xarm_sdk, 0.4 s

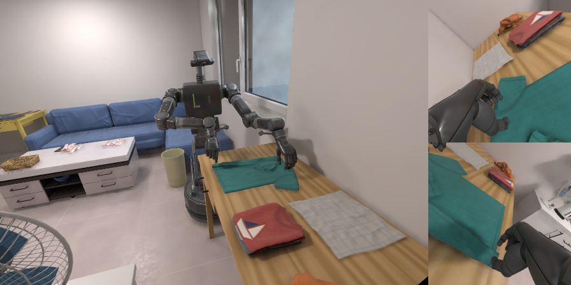R 540 30 817, 0 0 -100, 100 -1 0, 14, tips 15 26 123, 16 67 124, 6 43 73, -10 40 65, -21 39 59. L 705 372 827, 0 0 -100, -98 -21 0, 40, tips 15 -20 124, 21 -74 125, 4 -74 125, -12 -74 122, -28 -77 109. Base. Camera 1567 -45 1362, -92 7 -39, 10 99 -7
right.set_servo_cartesian([539.7, 29.9, 817.3, 179.9, 0.0, 89.4])
right.set_gripper_position(128)
right.move_thumb(15.5, 25.6, 123.3)
right.move_index(15.8, 66.9, 124.4)
right.move_middle(6.4, 43.3, 72.7)
right.move_ring(-9.8, 40.2, 65.3)
right.move_little(-21.3, 38.9, 59.0)
left.set_servo_cartesian([704.9, 372.0, 826.7, -179.9, -0.1, -78.0])
left.set_gripper_position(350)
left.move_thumb(14.9, -19.7, 123.9)
left.move_index(21.0, -74.3, 125.1)
left.move_middle(3.9, -74.1, 125.1)
left.move_ring(-12.3, -74.4, 121.8)
left.move_little(-27.8, -77.0, 109.1)
base.move(0.0, 0.0, 0.0)

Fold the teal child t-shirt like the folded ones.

right.set_servo_cartesian([540.4, 29.8, 814.1, 179.8, 0.0, 89.4])
right.set_gripper_position(203)
right.move_thumb(15.1, 20.3, 124.2)
right.move_index(15.1, 72.8, 125.5)
right.move_middle(6.4, 43.3, 74.0)
right.move_ring(-9.4, 39.9, 66.1)
right.move_little(-21.0, 39.0, 60.2)
left.set_gripper_position(351)
left.move_thumb(14.8, -19.2, 123.7)
left.move_index(21.3, -74.8, 125.1)
left.move_ring(-12.8, -73.9, 121.5)
left.move_little(-28.3, -76.8, 109.7)
